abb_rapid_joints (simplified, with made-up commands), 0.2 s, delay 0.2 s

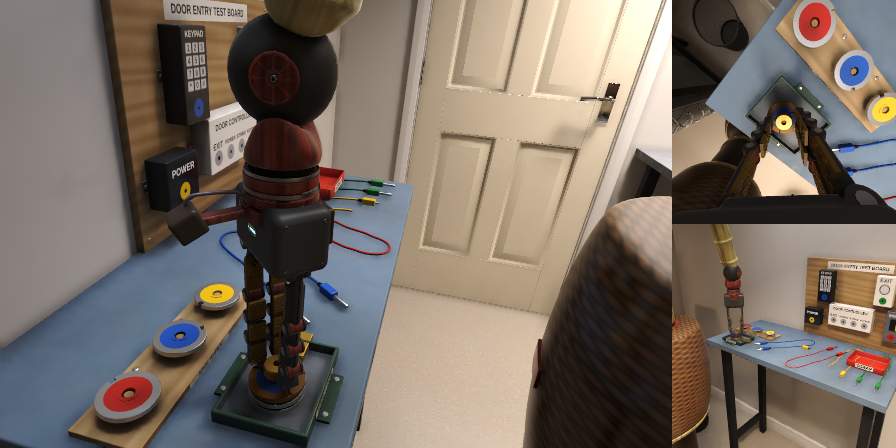R joints -20 17 39 105 0 19 145, 457 158 56, 0 0 -100, 82 -57 0, 36. Torso joints 324. Camera 286 455 372, 33 -84 -43, -91 -40 7
MoveAbsJ [-20.2,16.6,39.0,104.9,-0.1,19.1,144.8], v10, fine, tool0;
g_MoveTo 35.8;
Set_torso [323.7];

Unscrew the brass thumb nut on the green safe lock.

MoveAbsJ [-20.3,16.6,39.1,104.7,-0.3,19.2,168.0], v10, fine, tool0;
g_MoveTo 0.0;
